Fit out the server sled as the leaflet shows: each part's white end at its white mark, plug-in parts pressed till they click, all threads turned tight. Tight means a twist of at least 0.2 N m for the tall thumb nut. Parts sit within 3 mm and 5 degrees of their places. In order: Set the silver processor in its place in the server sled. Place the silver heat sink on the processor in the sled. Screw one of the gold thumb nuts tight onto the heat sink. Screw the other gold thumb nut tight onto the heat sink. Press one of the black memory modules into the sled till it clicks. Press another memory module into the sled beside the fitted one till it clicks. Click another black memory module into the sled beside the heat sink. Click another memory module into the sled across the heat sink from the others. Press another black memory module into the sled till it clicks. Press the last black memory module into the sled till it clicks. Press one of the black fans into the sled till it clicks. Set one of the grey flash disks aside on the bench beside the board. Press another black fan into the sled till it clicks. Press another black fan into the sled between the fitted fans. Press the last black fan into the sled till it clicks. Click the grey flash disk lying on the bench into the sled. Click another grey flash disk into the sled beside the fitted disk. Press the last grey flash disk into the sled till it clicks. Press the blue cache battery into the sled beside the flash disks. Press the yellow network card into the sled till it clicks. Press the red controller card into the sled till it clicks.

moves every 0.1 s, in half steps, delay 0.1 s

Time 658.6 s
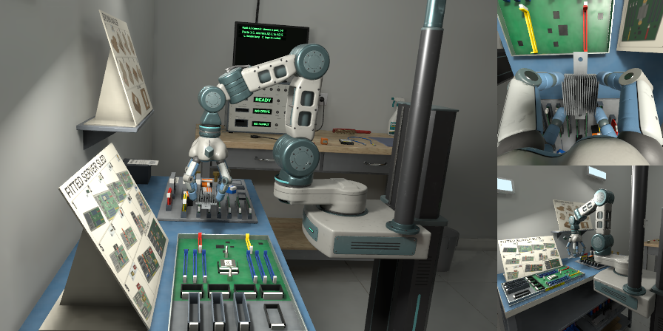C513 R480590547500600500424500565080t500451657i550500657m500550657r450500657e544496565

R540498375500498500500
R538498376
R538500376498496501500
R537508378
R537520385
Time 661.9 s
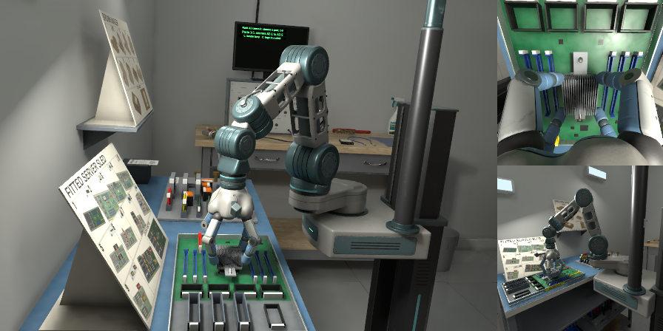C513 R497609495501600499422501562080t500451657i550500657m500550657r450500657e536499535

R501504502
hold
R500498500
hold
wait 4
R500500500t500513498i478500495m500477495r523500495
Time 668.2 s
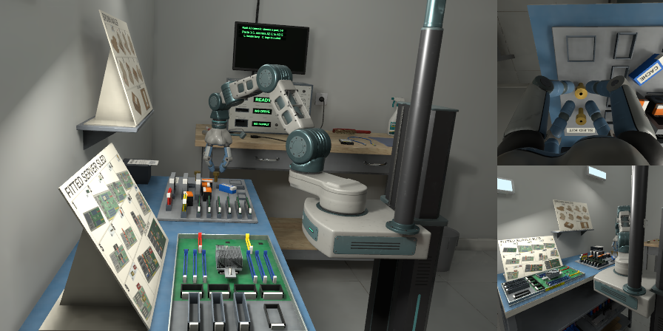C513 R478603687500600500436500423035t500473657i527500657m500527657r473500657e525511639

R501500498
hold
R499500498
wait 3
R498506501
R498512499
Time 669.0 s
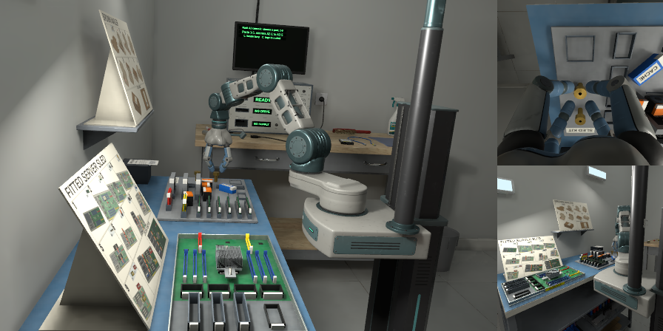C513 R478604687500600500436500423035t500473657i527500657m500527657r473500657e525511639

R498518499
R498520499500498500500
R498516501
R498512501
hold
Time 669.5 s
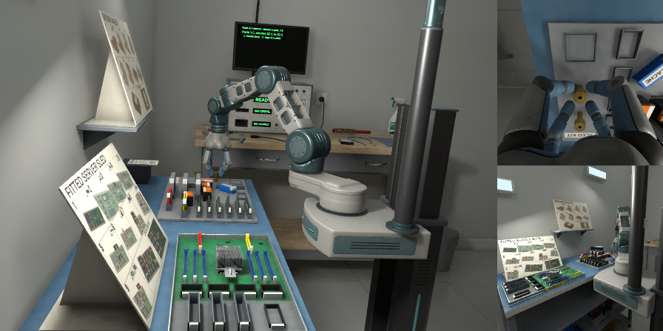C513 R477608686500600500436500423035t500473657i527500657m500527657r473500657e524513640

hold
hold
Rt500505500i495500500m500495500r505500500
hold
Rt500505500i495500500m500495500r505500500
Rt500505500i495500500m500495500r505500500
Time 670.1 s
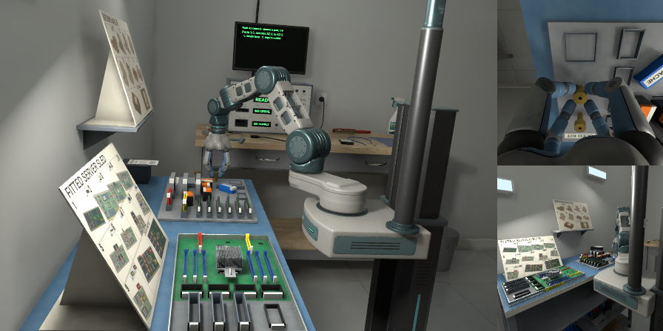C513 R477608686500600500436500423027t500477658i523500657m500523657r477500657e524513640

Rt500505500i495500500m500495500r505500500
Rt500501500i499500500m500499500r501500500
Rt500505497i492500496m500491496r508500496
Rt500511494i484500491m500484491r516500491
Rt500514492i479500488m500478488r521500488
Rr520500489
Rm500480489
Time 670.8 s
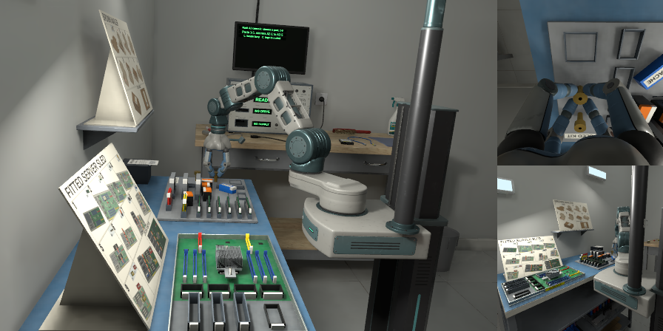C513 R477608686500600500436500423020t500481657i520500657m500520657r481500657e524513640

Rt500512494
hold
hold
R500488500
R500474500
R501456498
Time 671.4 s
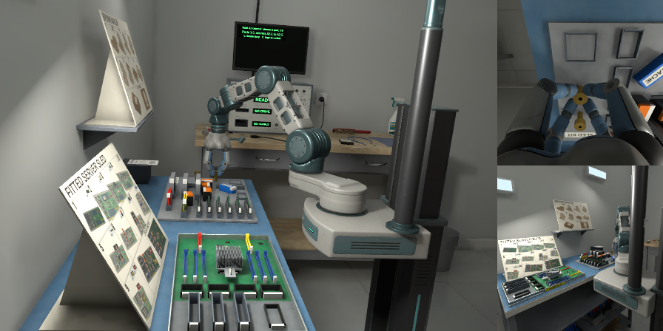C513 R477606687500600500436500423020t500481656i520500657m500520657r481500657e524512640

R501444496
R501448483499494498500
R502462466499486498500
R506480442500474500500
R508492421498466501500
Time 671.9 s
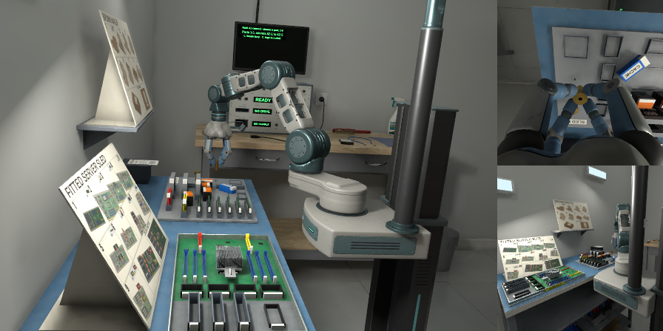C513 R478595679500600500445500417020t500481656i520500657m500520657r481500657e528506633

R510498399498456501500
R509500383500448500500
R512498373499446498500e541472440
R512498373499446498500
R513498375498446501500
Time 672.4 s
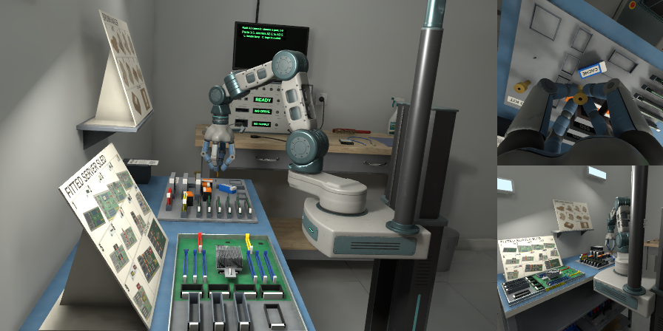C513 R481594649500600501488501401020t500481656i520500657m500520657r481500657e538498617

R512500371498444499500
R512500371499444498500
R511500374499446498500
R511498374498446499500
R510498372498444499500m500479488
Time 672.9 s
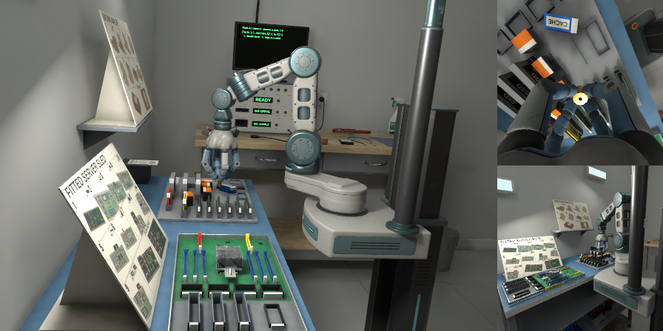C513 R484594614500600501538501408020t500481656i520500657m500520657r481500657e548496605

R512498373498444499500
R512500373498446499500
R512500373498446501500
R510500372498446501500
R510498372499446498500
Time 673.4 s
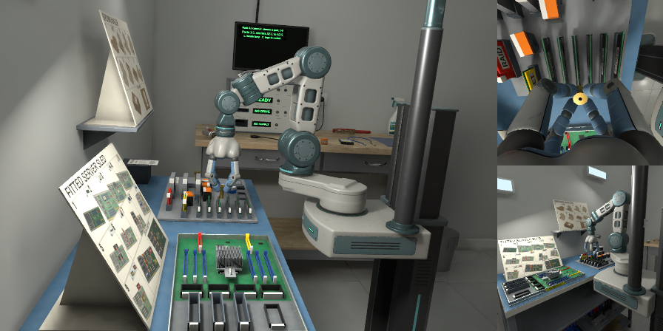C513 R488594580500600500579500439020t500480656i520500657m500520657r481500657e549496599

R512498373499444498500
R512500373498444501500
R512500373498446501500
R511500374498446499500
R510498372498444499500
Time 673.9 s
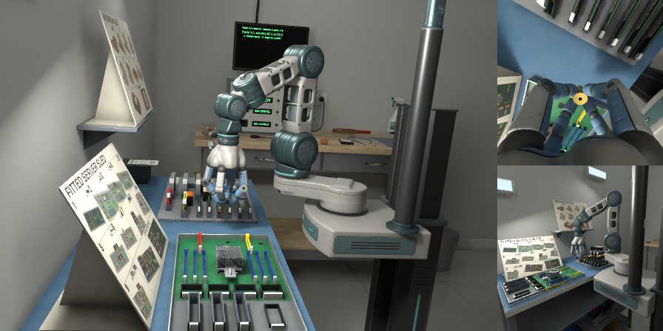C513 R492594546500600500599500486020t500480656i520500657m500520657r481500657e540496587

R512498373498444501500
R512500373498446501500
R511500374498446501500
R511500374498446501500
R512498373498446501500
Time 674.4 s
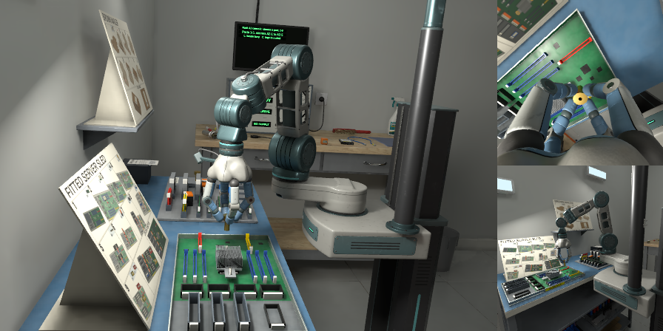C513 R495594512501600500593499537020t500480656i520500657m500520657r481500657e530498566

R513498375498446501500
R510500386498450501500
R508502402498458501500
R506506423498466501500
R505514446499476502500t500511495m501479488
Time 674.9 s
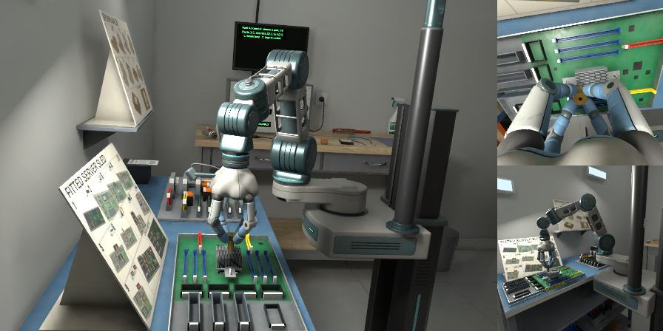C513 R498595485501600500571499570020t500480656i520500657m500520657r481500657e527502547

R504520470499488502500
R502522487498494501500
hold
R499504502
hold
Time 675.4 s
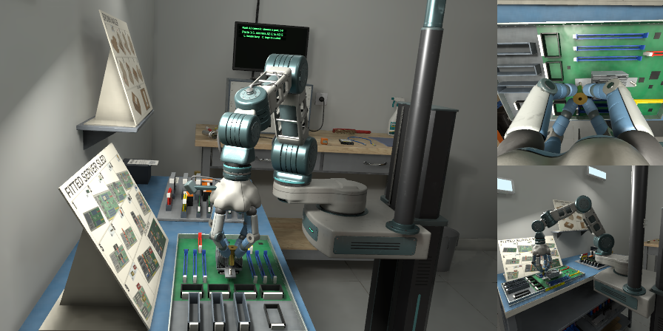C513 R499599479500600500564500577020t500480657i520500657m500519657r481500657e526505539

hold
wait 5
R500502500
R498506501502500499500
R498510501
R500510500
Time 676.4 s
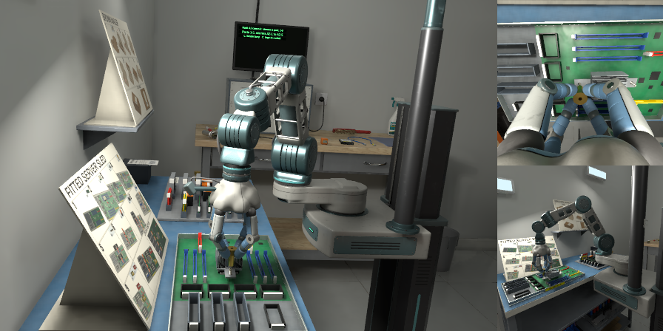C513 R498600479500600500564499577020t500480657i520500657m500519657r481500657e525505539

R500510500
R500510500
R500510500
R501508502
R501506502
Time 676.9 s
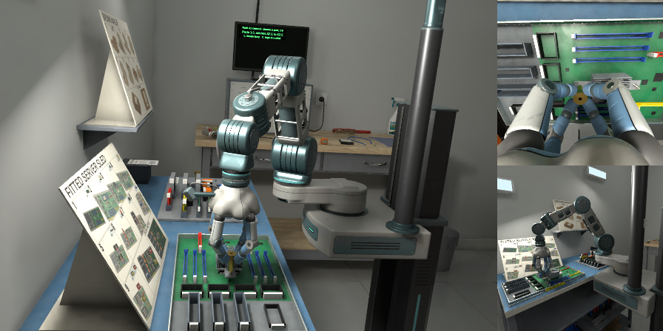C513 R498603479500600500564499577020t500480657i520500657m500519657r481500657e525506538

R500506500
hold
R500504500
hold
R501504502
hold
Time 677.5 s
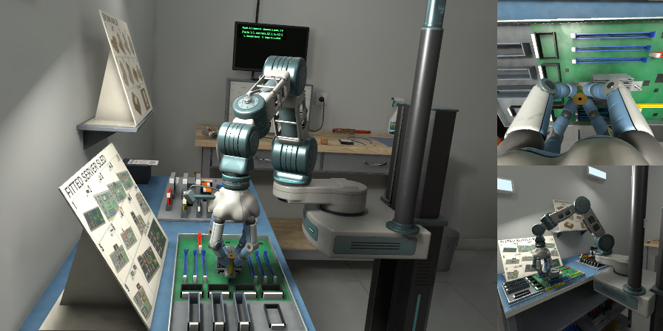C513 R498604479500600500564500577020t500480657i520500657m500519657r481500657e525506537

R500500500
hold
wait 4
R501500502500512500500
R501500502500526500500
R500500500500550500500
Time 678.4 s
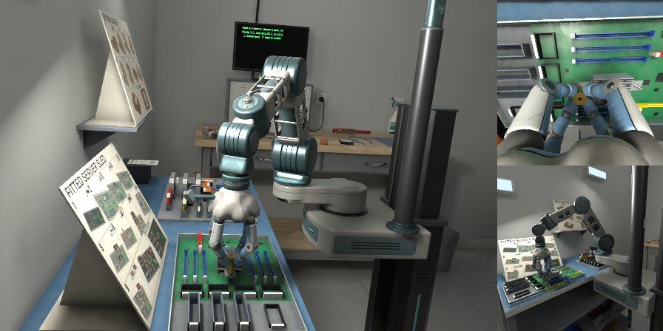C513 R498604479500600500569500573020t500480657i520500657m500519657r481500657e525506537

R500500500500572500500
R501500502502594499500
R501500502502608499500
R501500502500616500500
R501500502500618500500
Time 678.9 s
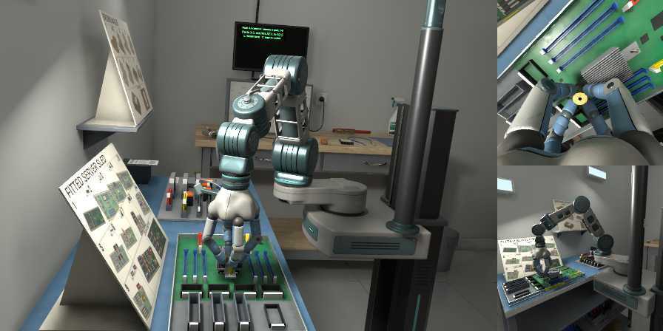C513 R498604479501600500599499513020t500480657i520500657m500519657r481500657e525505536

R501500502502616499500
R501500502502616499500
R501500502502618499500
R501500502500618500500
R501500502502616499500
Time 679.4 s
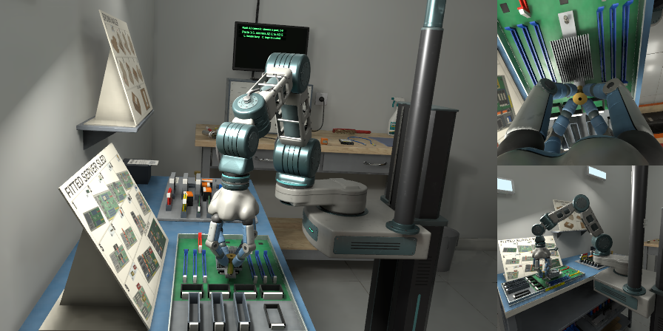C513 R498604479501600500548500412020t500480657i520500657m500519657r481500657e527504535

R501500502502616499500
R501500502502618499500
R501498502500618500500
R502500501500618500500
R502500501502616499500
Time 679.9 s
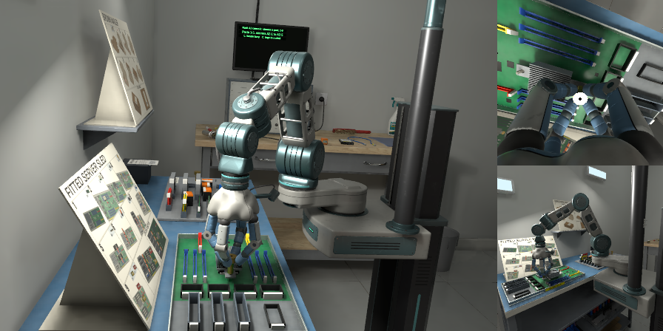C513 R498604479501600500445500417020t500480657i520500657m500519657r481500657e529502533

R501498502502616499500
R501498502502618499500
R502498501501618502500
R502498499501616502500i479499489m501479489r520499489
R500498500500616500500i479499489m501479489r520499489
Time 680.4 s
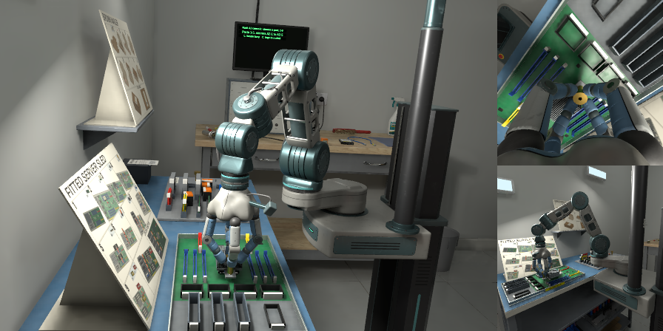C513 R498604479500600500401500510020t500480657i520500657m500519657r481500657e532501531

R500498500500618500500i479499489m501479488r520499489
R500498500500618500500i479499489m501479488r520499489
R500498500500616500500i480499489m501479489r520499489
R500498500502616501500i480499489m501479489r520499489
R500498500502618501500i480499489m501480489r520499489
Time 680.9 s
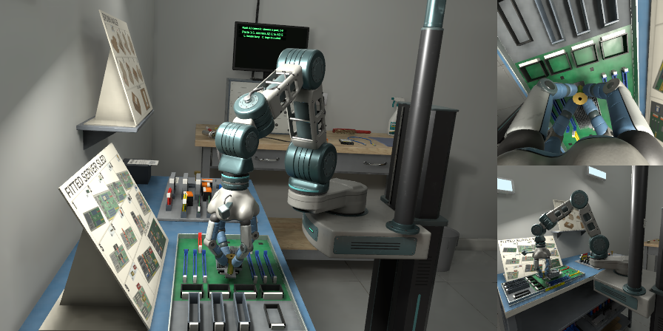C513 R498604479501600500462500593020t500480657i520500657m500519657r481500657e535501528

R500498500501618502500i479499489m501480488r520499489
R500498500500608500500i479499489m501479488r520499489
R500498500500568500500i480499489m501479488r520499489
R500498500500526500500i479499489m501480489r520499489
Ri479499489m501480489r520499489
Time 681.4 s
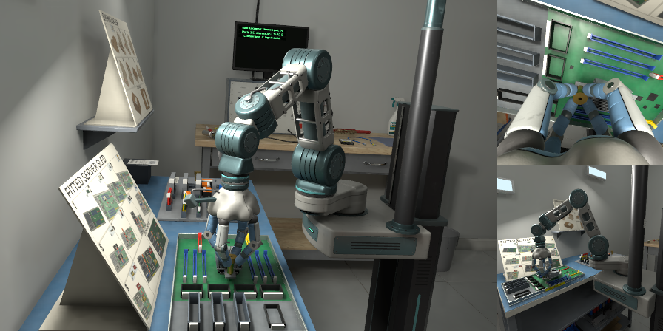C513 R498604479501600500545499589020t500480657i520500657m500519657r481500657e537501526

Ri479499489m501480489r520499489
Rt500508496i484499492m501484492r515499492
R501498502500498500500t500503499i495500498m500495498r505500498
R501498502500492500500t500499500i501500500m500501500r499500500
R500500500500474500500t500497500i503500500m500503500r497500500
R500500500500452500500t500496500i504500500m500504500r496500500
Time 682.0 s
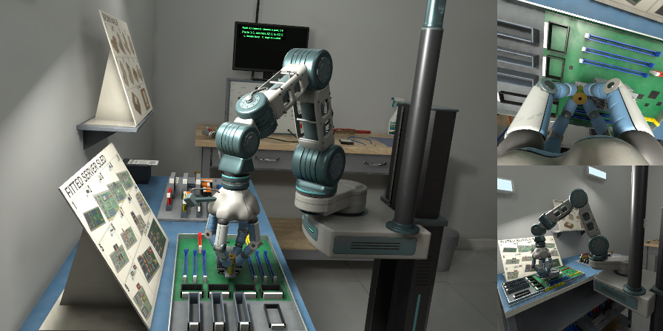C513 R498604479501600500541499591024t500478657i522500657m500521657r479500657e537501526

R500500500500424500500
R499500502500402500500t500498500m500503500r497500500e484500515
R501500502500390500500t500498500i502500500m500503500r497500500
R499500502499388498500m500502500r498500500
R500500500499388498500
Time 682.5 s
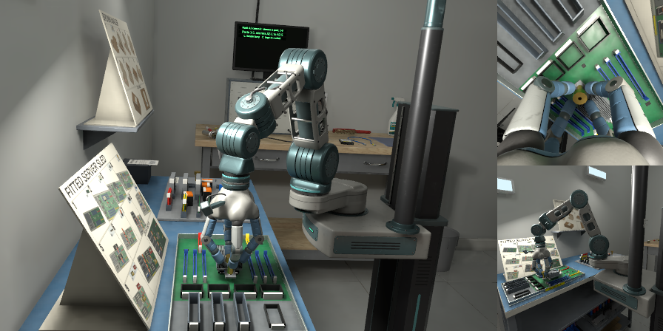C513 R498604479500600501462499592032t500474657i526500657m500525657r475500657e534501529

R500500500498388499500m500501500
R500500500498388499500
R500500500500388500500
R500500500500388500500r499500500
R500500500499388498500
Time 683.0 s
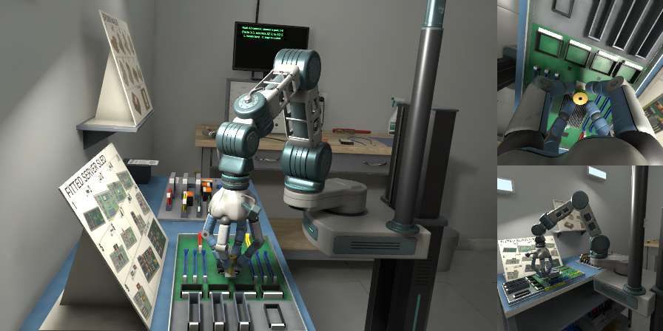C513 R498604479501600500403500524034t500474657i526500657m500527657r474500657e531501531

R501500502499388498500
R500500500498388501500
R500500500498388501500
R500500500500388500500
R500500500499388498500
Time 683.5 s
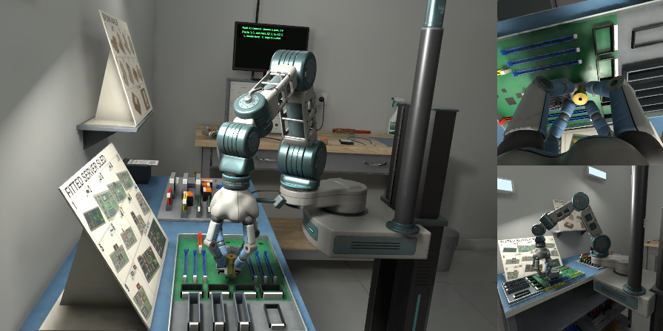C513 R498604479500600500438500421034t500474657i526500657m500527657r473500657e529502533

R500500500499388498500
R500500500500388500500
R500500500500388500500
R500500500498388501500
R500500500498388501500
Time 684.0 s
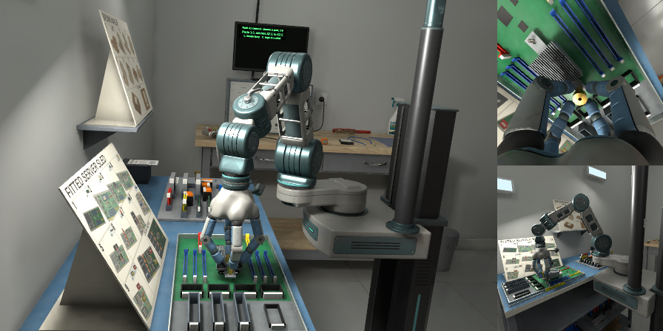C513 R498604479501600501537500407034t500474657i526500657m500527657r473500657e527504535

R500500500500388500500
R500500500500388500500
R500500500499388498500
R501498502499388498500
R500500500498388501500
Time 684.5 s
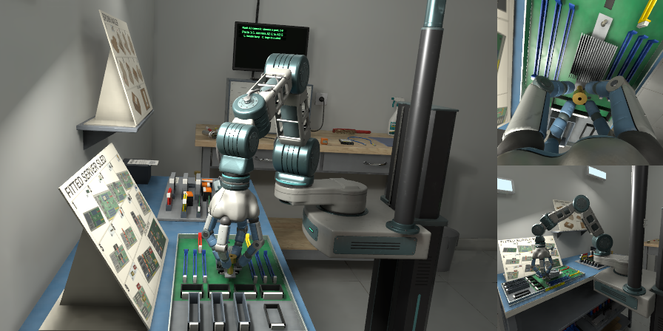C513 R498604479501600501599499485034t500474657i526500657m500527657r473500657e525505536

R500500500498388501500
R500500500500388500500
R500500500500396500500
R501500502500436500500
R500500500498476501500
